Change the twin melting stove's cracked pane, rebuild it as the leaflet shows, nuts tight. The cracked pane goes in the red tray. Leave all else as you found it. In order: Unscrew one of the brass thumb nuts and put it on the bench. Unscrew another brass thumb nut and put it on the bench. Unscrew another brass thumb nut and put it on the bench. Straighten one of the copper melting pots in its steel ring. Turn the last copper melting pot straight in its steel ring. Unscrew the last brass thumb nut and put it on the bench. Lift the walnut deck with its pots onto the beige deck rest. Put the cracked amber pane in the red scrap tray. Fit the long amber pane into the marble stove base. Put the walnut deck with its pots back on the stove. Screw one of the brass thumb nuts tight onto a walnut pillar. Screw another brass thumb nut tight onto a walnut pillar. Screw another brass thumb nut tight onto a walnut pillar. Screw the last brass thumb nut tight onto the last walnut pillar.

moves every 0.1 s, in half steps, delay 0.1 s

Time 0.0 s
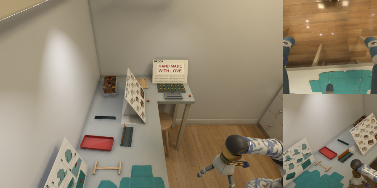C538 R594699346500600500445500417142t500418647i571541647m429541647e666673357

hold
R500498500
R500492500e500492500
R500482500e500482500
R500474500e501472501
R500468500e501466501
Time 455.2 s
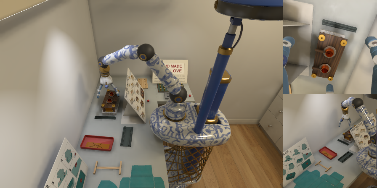C538 R441694498500600500405500532142t500418646i571541646m429541646e509600466

hold
hold
hold
hold
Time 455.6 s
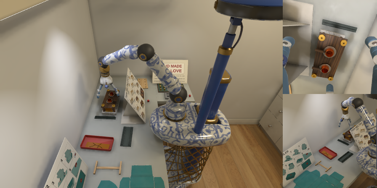C538 R441694499500600500405500532142t500418646i571541646m429541646e509600466

done
